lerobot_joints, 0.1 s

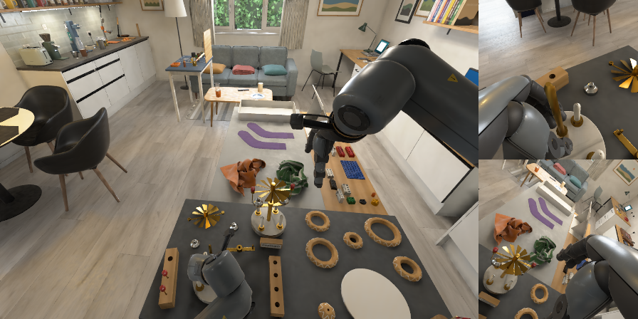R joints 66 57 -36 110 -121 96 -126, 537 -91 485, 0 0 -100, 100 0 0, 96, tips 17 -13 122, 29 106 123, 6 107 125, -18 107 121. L joints -8 12 -40 108 -30 -95 138, 441 159 121, 42 -18 -89, 1 -98 20, 23, tips 17 -27 123, 25 -66 124, 6 -67 124, -13 -40 66. Torso joints 844. Base. Camera 134 15 792, 78 14 -62, 17 -98 0
{"right_j1.pos": 65.6, "right_j2.pos": 56.8, "right_j3.pos": -35.8, "right_j4.pos": 109.8, "right_j5.pos": -120.6, "right_j6.pos": 96.4, "right_j7.pos": -125.9, "right_grip.pos": 100, "right_thumb_x.pos": 16.8, "right_thumb_y.pos": -12.7, "right_thumb_z.pos": 121.9, "right_index_x.pos": 29.1, "right_index_y.pos": 106.0, "right_index_z.pos": 123.5, "right_middle_x.pos": 5.6, "right_middle_y.pos": 107.0, "right_middle_z.pos": 124.6, "right_ring_x.pos": -18.0, "right_ring_y.pos": 106.8, "right_ring_z.pos": 121.1, "left_j1.pos": -8.2, "left_j2.pos": 11.9, "left_j3.pos": -40.2, "left_j4.pos": 107.6, "left_j5.pos": -29.7, "left_j6.pos": -94.7, "left_j7.pos": 138.0, "left_grip.pos": 24, "left_thumb_x.pos": 16.6, "left_thumb_y.pos": -27.0, "left_thumb_z.pos": 123.4, "left_index_x.pos": 25.3, "left_index_y.pos": -66.4, "left_index_z.pos": 124.3, "left_middle_x.pos": 5.6, "left_middle_y.pos": -66.5, "left_middle_z.pos": 124.3, "left_ring_x.pos": -13.1, "left_ring_y.pos": -40.3, "left_ring_z.pos": 66.5, "t1.pos": 844.1, "forward.pos": 0.0, "left.pos": 0.0, "turn_left.pos": 0.0}

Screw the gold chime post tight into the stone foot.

{"right_j1.pos": 65.6, "right_j2.pos": 56.8, "right_j3.pos": -35.8, "right_j4.pos": 109.9, "right_j5.pos": -120.6, "right_j6.pos": 96.5, "right_j7.pos": -125.8, "right_grip.pos": 100, "right_thumb_x.pos": 16.8, "right_thumb_y.pos": -12.7, "right_thumb_z.pos": 121.9, "right_index_x.pos": 29.1, "right_index_y.pos": 105.9, "right_index_z.pos": 123.5, "right_middle_x.pos": 5.6, "right_middle_y.pos": 107.0, "right_middle_z.pos": 124.6, "right_ring_x.pos": -18.0, "right_ring_y.pos": 106.8, "right_ring_z.pos": 121.1, "left_j1.pos": -8.2, "left_j2.pos": 11.8, "left_j3.pos": -40.2, "left_j4.pos": 107.6, "left_j5.pos": -29.7, "left_j6.pos": -94.8, "left_j7.pos": 137.9, "left_grip.pos": 16, "left_thumb_x.pos": 16.6, "left_thumb_y.pos": -31.2, "left_thumb_z.pos": 123.4, "left_index_x.pos": 25.3, "left_index_y.pos": -62.8, "left_index_z.pos": 124.3, "left_middle_x.pos": 5.6, "left_middle_y.pos": -63.2, "left_middle_z.pos": 124.3, "left_ring_x.pos": -13.3, "left_ring_y.pos": -40.3, "left_ring_z.pos": 65.7, "t1.pos": 844.0, "forward.pos": 0.0, "left.pos": 0.0, "turn_left.pos": 0.0}
